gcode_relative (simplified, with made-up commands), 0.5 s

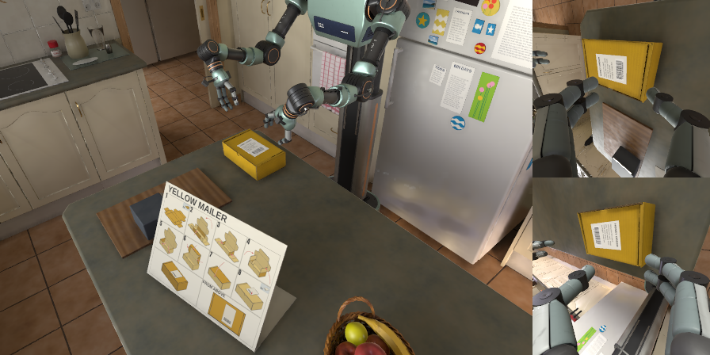R 604 -107 199, 2 59 -81, -2 -81 -59, 66, tips 0 -44 146, 12 39 148, -12 39 147. L 610 175 194, -1 -58 -81, 2 81 -58, 63, tips 0 42 146, 12 -38 147, -12 -38 148. Base. Camera 1363 1098 942, -47 -62 -63, -77 63 -4

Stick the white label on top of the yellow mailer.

T1 G91 G1 X-13.3 Y-37.5 Z49.3 A2.1 B0.0 C-0.3 S71.1
T1 M100 (thumb) 0.0 1.0 -0.2
T2 G91 G1 X-10.3 Y49.0 Z52.9 A-2.5 B-0.7 C0.5 S70.6
